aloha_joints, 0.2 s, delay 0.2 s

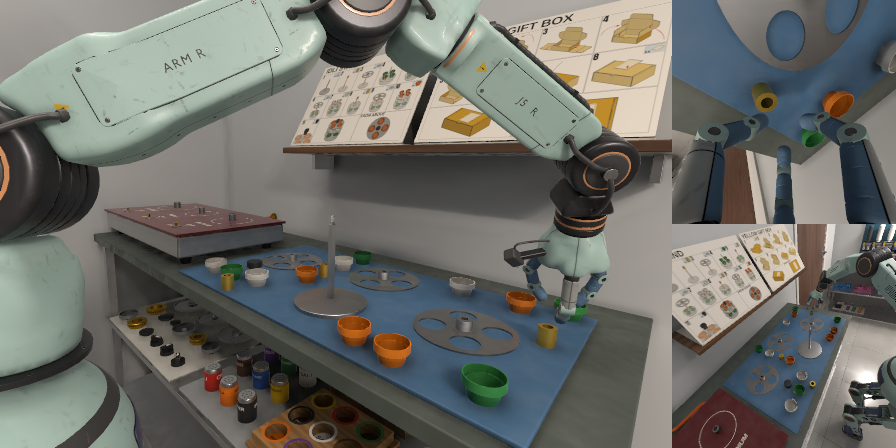R joints 35 47 68 35 47 -74, 593 -334 77, 41 12 -91, 86 27 42, 42, tips 0 -29 147, 25 15 147, -25 14 146. Torso joints 230. Base. Camera -63 -448 291, 72 68 -17, 69 -72 2
[0.619, 0.819, 1.179, 0.617, 0.816, -1.293, 0.29, 0.000, -0.029, 0.147, 0.025, 0.015, 0.147, -0.025, 0.014, 0.146, 0.230, 0.000, 0.000, 0.000]

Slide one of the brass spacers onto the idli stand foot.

[0.652, 0.772, 1.280, 0.653, 0.828, -1.439, 0.29, 0.000, -0.029, 0.147, 0.025, 0.015, 0.146, -0.025, 0.015, 0.146, 0.230, 0.000, 0.000, 0.000]
